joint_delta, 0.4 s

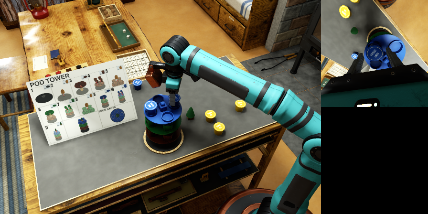R joints -23 -5 87 0 97 -21, 554 210 265, 0 0 -100, -70 71 0, 65. Camera -93 673 1097, 57 -35 -75, -55 -84 -2

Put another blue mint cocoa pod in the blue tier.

R543567415500519523503
